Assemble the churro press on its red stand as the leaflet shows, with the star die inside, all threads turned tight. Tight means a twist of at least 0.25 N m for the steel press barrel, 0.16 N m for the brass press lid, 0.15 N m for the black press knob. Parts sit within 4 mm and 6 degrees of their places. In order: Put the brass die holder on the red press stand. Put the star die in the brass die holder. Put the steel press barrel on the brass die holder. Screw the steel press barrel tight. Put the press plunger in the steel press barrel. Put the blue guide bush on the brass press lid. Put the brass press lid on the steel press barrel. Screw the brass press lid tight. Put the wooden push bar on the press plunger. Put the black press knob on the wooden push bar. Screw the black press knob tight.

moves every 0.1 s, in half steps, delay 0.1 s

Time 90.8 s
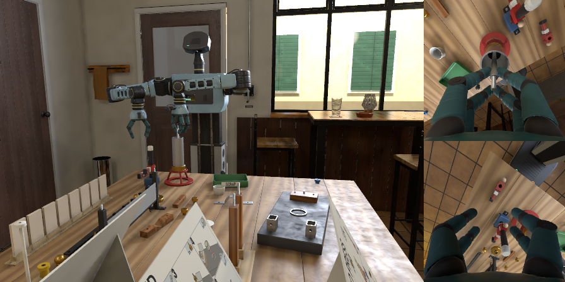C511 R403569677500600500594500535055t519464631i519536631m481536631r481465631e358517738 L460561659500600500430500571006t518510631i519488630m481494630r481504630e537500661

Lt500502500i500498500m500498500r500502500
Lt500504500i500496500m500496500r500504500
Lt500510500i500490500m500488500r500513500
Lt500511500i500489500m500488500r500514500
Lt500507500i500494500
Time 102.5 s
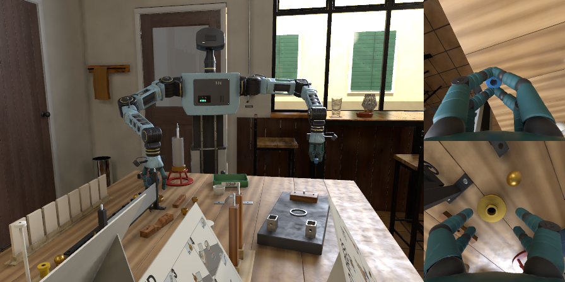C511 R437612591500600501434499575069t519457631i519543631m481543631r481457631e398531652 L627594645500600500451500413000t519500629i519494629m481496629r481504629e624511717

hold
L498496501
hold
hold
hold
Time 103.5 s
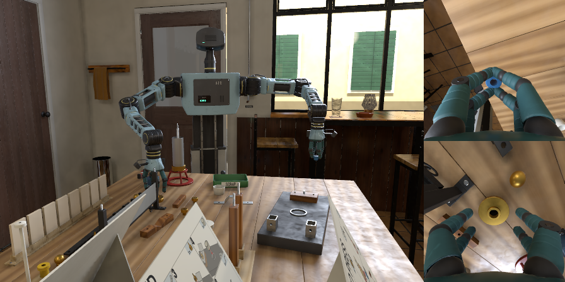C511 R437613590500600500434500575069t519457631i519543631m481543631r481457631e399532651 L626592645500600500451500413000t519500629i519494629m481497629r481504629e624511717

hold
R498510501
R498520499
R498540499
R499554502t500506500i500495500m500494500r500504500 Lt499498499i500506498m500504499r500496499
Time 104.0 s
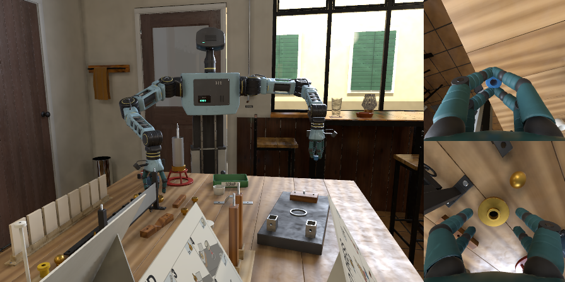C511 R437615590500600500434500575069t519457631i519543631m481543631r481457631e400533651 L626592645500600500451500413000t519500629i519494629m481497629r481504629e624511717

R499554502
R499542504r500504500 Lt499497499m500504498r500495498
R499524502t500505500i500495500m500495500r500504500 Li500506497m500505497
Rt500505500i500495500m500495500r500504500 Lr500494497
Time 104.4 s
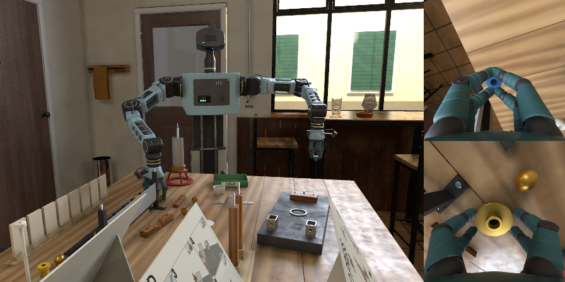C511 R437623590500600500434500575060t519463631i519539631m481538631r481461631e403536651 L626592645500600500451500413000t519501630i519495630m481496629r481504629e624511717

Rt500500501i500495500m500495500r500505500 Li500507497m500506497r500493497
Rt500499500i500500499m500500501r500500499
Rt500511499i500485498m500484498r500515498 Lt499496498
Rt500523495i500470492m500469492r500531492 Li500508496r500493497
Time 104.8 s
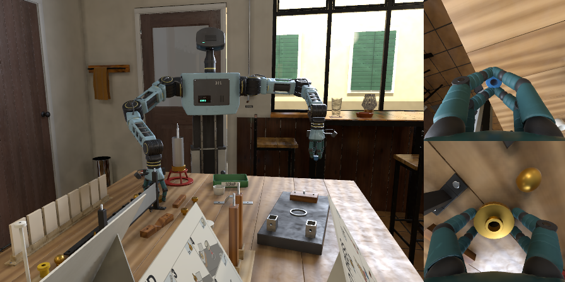C511 R437623590500600500434500575056t519463631i519536631m481536631r481462631e403536651 L626592645500600500451500413000t519501630i519495630m481496629r481504629e624511717

Rt500530491i500458485m500458484r500542485 Lm500507497
hold
R497502503r500540486 Lr500492496
Rm500459484 Li500509496
R497496503 Lm500508496
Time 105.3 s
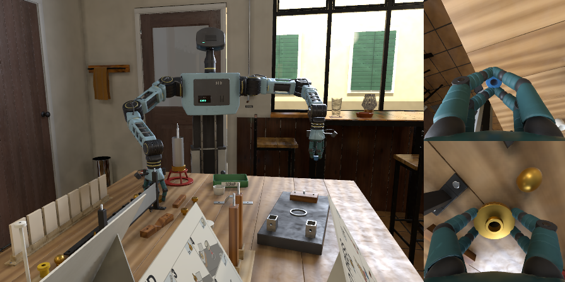C511 R438623590500600500434500575052t519466630i519535631m481535631r481465631e403536651 L627592645500600500451500413000t519501630i519495630m481497629r481504629e624511717

R497486503 Lt499495497
R506470508499498498500 Lr500491496
R518450518499494498500
R536432533500478500500 Li500510495
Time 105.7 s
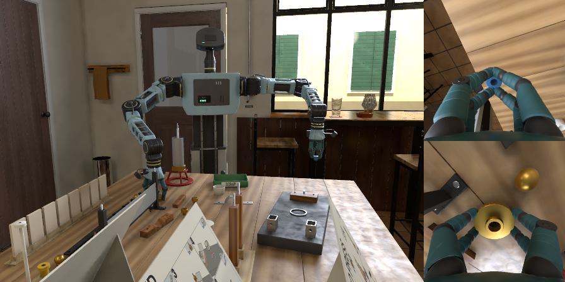C511 R438621590500600500434500575052t519466630i519535631m481535631r481465631e401535651 L626592645500600500451500413000t519501629i519495630m481497629r481504629e624511717

R551414548500458500500 Lt499496498i500508496m500506497r500493497
R566404561500428500500
R574402569502400501500 Lm500507497
R577402572502378501500 Lr500492496
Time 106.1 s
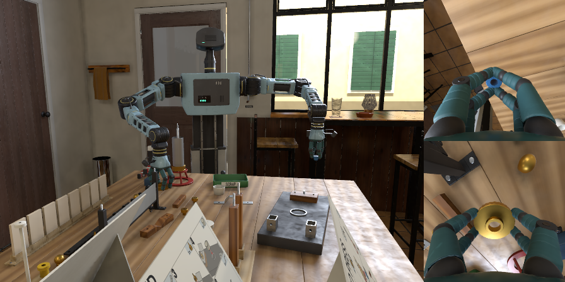C511 R446607598500600499416501555052t519466630i519535631m481535631r481465631e396529653 L626592645500600500451500413000t519501629i519495629m481497629r481504630e624511717

R576402574502366501500 Lt499495498i500508496
R578402575502362499500
R580404577502360499500e512466479
R580404575502360501500e520464473 Li500509496m500508496
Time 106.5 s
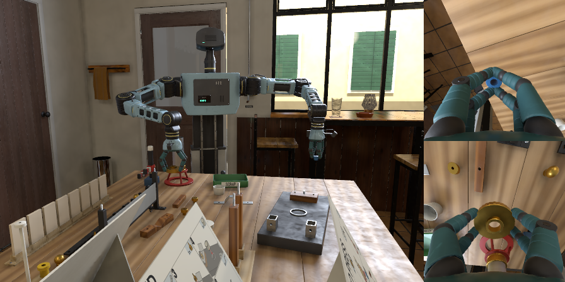C511 R459591610500600499401500484052t519466630i519535631m481535631r481465631e396524651 L626592645500600500451500413000t519501630i519495630m481497629r481504629e624511717

R580404575502360501500 Lr500491496
R580404575502360501500
R580404577502358501500 Li500510495
R578404577502358501500
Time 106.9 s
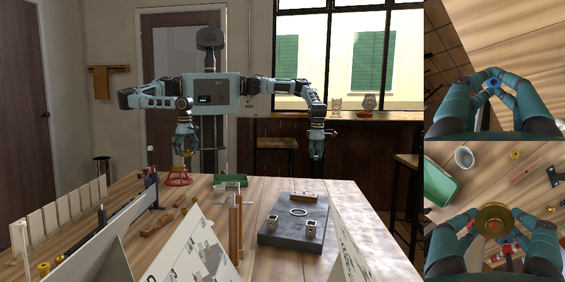C511 R473575622500600499442499419052t519466630i519535631m481535631r481465631e401518646 L627592645500600500451500413000t519501630i519495630m481497629r481504630e624510717

R578404575502358501500
R578404575502360501500
R580404575502360501500
R580404577502360499500 Lt499496498i500508497m500507497r500493497
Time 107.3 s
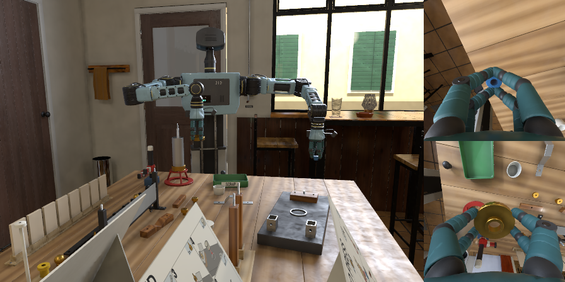C511 R486560634500600499518500402052t519466630i519535631m481535631r481465631e412513639 L627592645500600500451500413000t519501630i519495629m481497629r481504630e624510717

R580404577502358499500e588436469 Le499502496
R573410571502364499500e586430477 Li500508496r500493496
R563420564500374500500e580442484 Lr500492496
R549438552500394500500e567460490
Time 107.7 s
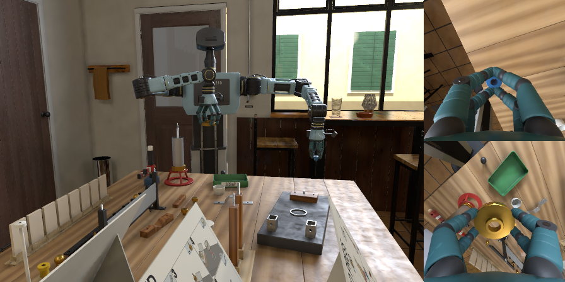C511 R498545645500600500582500443052t519466630i519535631m481535631r481465631e425503635 L627592645500600500451500413000t519501630i519495630m481497629r481504630e624511717

R535456537500422500500 Lt499495497i500509496m500508496
R520472523502450499500
R509484513
Lt499494497m500509495r500491495
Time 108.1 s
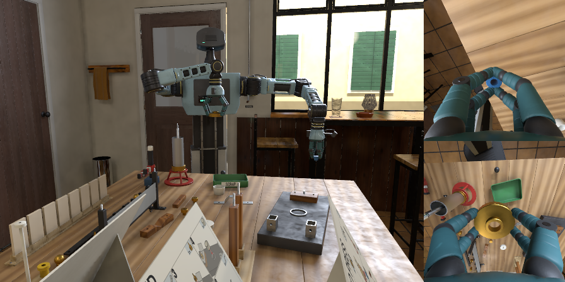C511 R504538651500600500598500483052t519466630i519535631m481535631r481465631e432500634 L627592645500600500451500413000t519501629i519495630m481497629r481504630e624511717

Li500509495
hold
Li500510495
R498500501 Lt499497499i500506497m500505498r500495498
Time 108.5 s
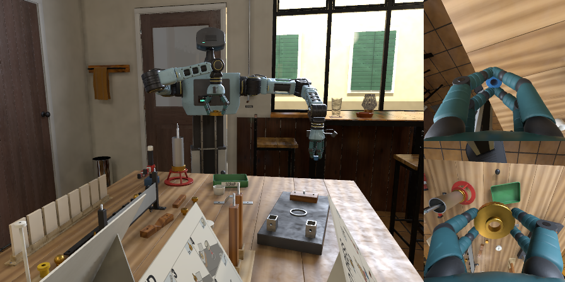C511 R505537651500600500599500485052t519466630i519535631m481535631r481465631e432500634 L627592645500600500451500413000t519501629i519495630m481497629r481504629e624511717

B500500494
B501501483
Li500507497r500494497 B502502471
Ri501459485m501459484r501539487 Lm500506497r500493497 B503503460
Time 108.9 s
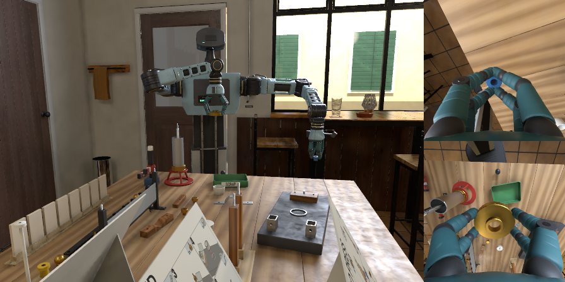C511 R503537651500600500598500482052t519466630i519535631m481535631r481465631e428500637 L624592640500600500448500414000t519501630i519495630m481497630r481504630e624511710

Ri501459485m501459484r501539487 B504504449
Ri501459485m501459484r501539487 Lt499496498 B504505440
Ri501459485m501459484r501539487 Lm500507497 B505505433
Ri501459485m501459484r501539487 Li500508496r500492496 B506505428
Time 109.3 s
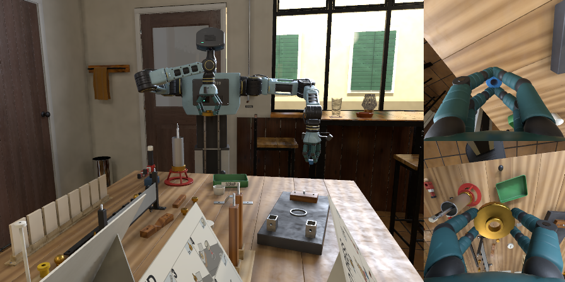C511 R492537650500600500594500466052t519466630i519535631m481535631r481465631e415500649 L611592620500600500435500424000t519501630i519495630m481497629r481504630e621511687

Ri501459485m501458484r501539487 B506505424
Ri501459485m501458484r501539487 Lm500507496 B506506422
Ri501459485m501459484r501539487 Lt499495498 B505506422
Ri501459485m501459484r501539487 B505505424
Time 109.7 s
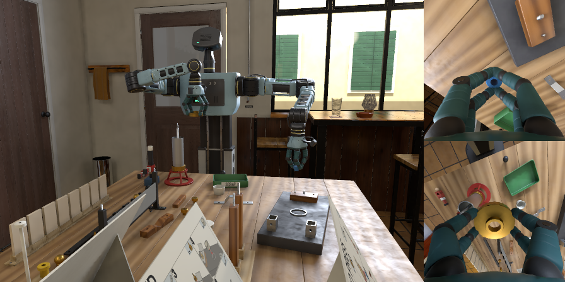C511 R476537650500600500584500446052t519466630i519535631m481535631r481465631e402500666 L585592594500600500420500441000t519501630i519495630m481497629r481504630e611511656

Ri501459485m501459484r501539487 Lt499495497i500509496m500508496r500491496 B505505428
Ri501459485m501458484r502539487 B505505434
Ri502459485m501458484r502539487 Li500510495r500491495 B504504442
Ri502459485m502458484r502539487 Lt499496498i500508496m500506497r500493496 B503503451
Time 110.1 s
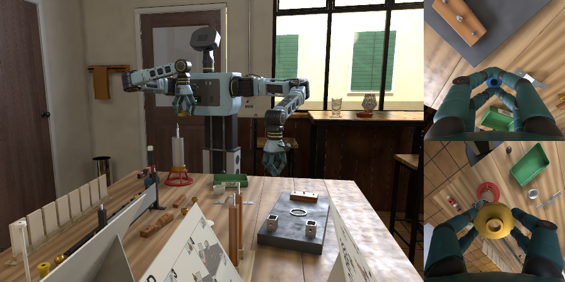C511 R463538652500600501571500429052t519466630i519535631m481535631r481465631e394500684 L558593575500600501409500459000t519501629i519495630m481497629r481504630e597511633

Rt499526492i502459484m502459483r502539486 Lt499497499i500506497m500505498r500494497 B502503461
Ri502459484m502459483r502539486 B502502473
R503498503499500502500i502459485m502459484r502539487 B501501485
Ri502459485m502459484r502539487 Li500507497m500506497
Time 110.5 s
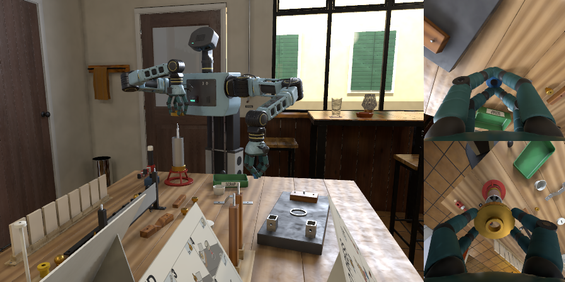C511 R457537657500600500563500422052t519466630i519535631m481535631r481465631e392500693 L542592570500600500405500468000t519501630i519495630m481497630r481504630e589511624

Ri502459485m502459484r502539487
Ri502459485m502459484r502539487 Lt499496498r500493497
Ri502459485m502459484r502539487
Ri502459485m502459483r502539487
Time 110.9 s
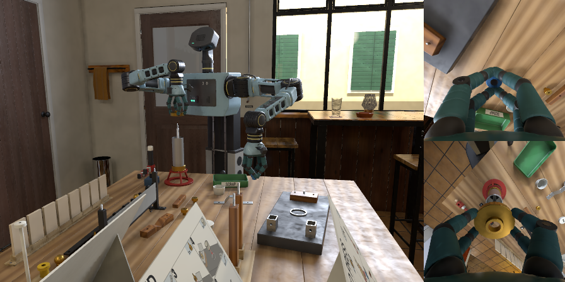C511 R457537656499600500563501422052t519466630i519535631m481535631r481465631e392500693 L542592569500600500405500469000t519501630i519495630m481497629r481504630e589511624

Ri502459485m502459483r502539487 Lm500507497
Ri502459485m502459483r502539487 Li500508496r500492496
Ri502459485m502459483r502539487
Ri502459485m502459483r502539487 Lm500507496
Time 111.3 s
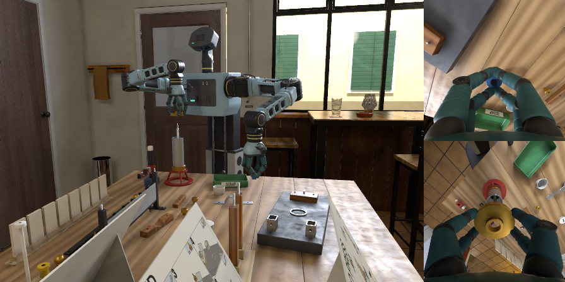C511 R457537656500600500563500422052t519466630i519535631m481535631r481465631e392500692 L542592569500600500405500469000t519501630i519495630m481497629r481504630e589511624

Ri502459485m502459483r502539487 Lt499495498
Ri502459485m502459483r502539487 Li500509496m500508496
Ri502459485m502459483r502539487 Lr500491496
Ri502459485m502459483r502539487 Lt499497498i500507497m500506497r500493497
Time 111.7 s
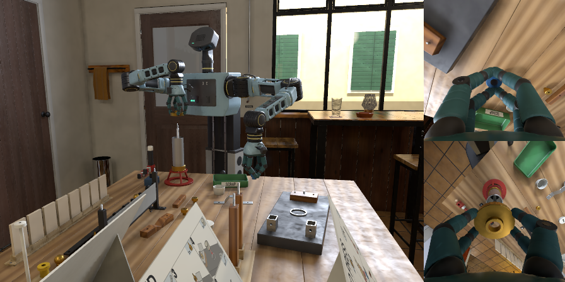C511 R457537656500600500563500422052t519466630i519535631m481535631r481465631e392500693 L542592569500600500405500469000t519501630i519495630m481497629r481504630e589511624

R499504502i502459485m502459483r502539487
R499516502500502500500i502459485m502459483r502539487
R498530501i502459485m502459483r502539487 Lt499496498i500508496
R498538499500504500500i502459485m502459483r502539487 Lr500492496
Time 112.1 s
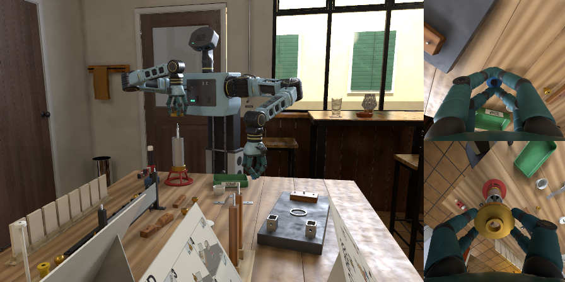C511 R457539656500600500562501422052t519466630i519535631m481535631r481465631e392501693 L542592569500600500405500469000t519501630i519495630m481497629r481504630e589511624

R498534499i502459485m502459483r502539487 Lm500507497
R499522502i502459485m502459483r502539487 Li500508496
Ri502459485m502459483r502539487 Lt499495498
Ri502459485m502459483r502539487 Li500509496m500508496r500491496
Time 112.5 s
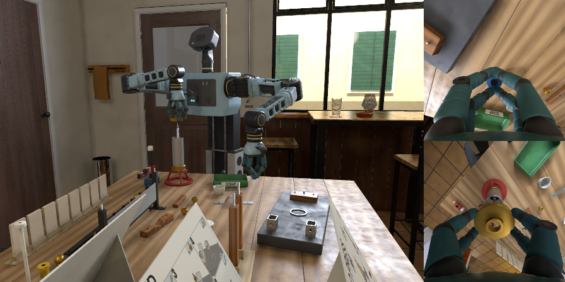C511 R457544656500600501561501421052t519466630i519535631m481535631r481465631e391503693 L542592569500600500405500469000t519501630i519495630m481497629r481504630e589511624

Ri502459485m502459483r502539487
Ri502459485m502459483r502539487
Ri502459485m502459483r502539487 Lt499495497i500510495r500491495
R499502504i502459485m502459483r502539487 Lm500509495
